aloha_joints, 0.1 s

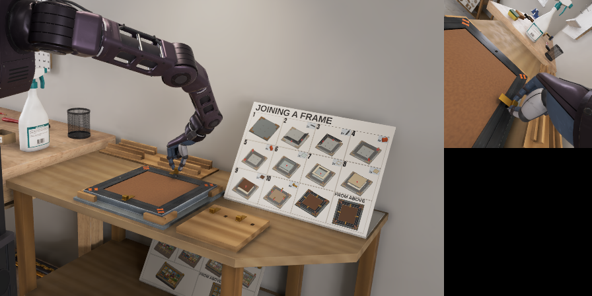R joints 73 40 -127 46 -14 50 70, 519 -278 50, 0 0 -100, 24 97 -1, 3, tips 13 28 104, 14 50 105, 6 38 53, -8 36 47, -18 35 42. Torso joints 830. Base. Camera -907 -792 585, 92 24 -29, 27 -96 6
[1.282, 0.705, -2.209, 0.806, -0.239, 0.878, 1.224, 0.04, 0.013, 0.028, 0.104, 0.014, 0.050, 0.105, 0.006, 0.038, 0.053, -0.008, 0.036, 0.047, -0.018, 0.035, 0.042, 0.830, 0.000, 0.000, 0.000]

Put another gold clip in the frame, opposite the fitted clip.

[1.273, 0.705, -2.205, 0.802, -0.235, 0.873, 1.224, 0.00, 0.015, 0.038, 0.100, 0.015, 0.039, 0.101, 0.006, 0.038, 0.053, -0.009, 0.035, 0.047, -0.018, 0.035, 0.042, 0.830, 0.000, 0.000, 0.000]
